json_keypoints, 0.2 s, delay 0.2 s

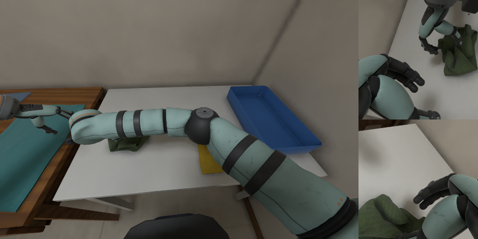R 496 217 70, 3 0 -100, 100 6 3, 50, tips 13 8 105, 17 70 105, 3 71 105. L 474 362 154, 0 -1 -100, -64 77 0, 41, tips 13 -12 105, 18 -66 106, 3 -66 105. Base. Head -6 37. Camera 187 -6 493, 65 -8 -76, -10 -100 2
{"right": {"points": [491.4, 217.0, 190.4, 460.7, 214.9, 69.2, 530.4, 219.3, 71.6], "thumb": [12.8, 7.9, 104.6], "index": [17.4, 69.9, 105.3], "middle": [3.4, 70.8, 105.5]}, "left": {"points": [474.7, 362.9, 274.0, 454.7, 385.4, 154.0, 493.5, 338.5, 154.1], "thumb": [12.8, -12.4, 104.5], "index": [18.0, -65.9, 105.7], "middle": [3.2, -65.9, 105.5]}, "base": [0.0, 0.0, 0.000], "head": [-0.099, 0.650]}

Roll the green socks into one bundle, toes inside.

{"right": {"points": [490.8, 216.9, 178.6, 461.1, 215.4, 57.2, 530.8, 220.3, 60.2], "thumb": [12.9, 7.7, 104.6], "index": [17.3, 70.1, 105.3], "middle": [3.4, 71.0, 105.5]}, "left": {"points": [474.9, 363.3, 273.8, 454.8, 385.9, 153.7, 493.8, 338.8, 153.9], "thumb": [12.9, -11.8, 104.3], "index": [18.1, -65.9, 105.7], "middle": [3.5, -66.2, 105.2]}, "base": [0.1, 0.2, 0.000]}
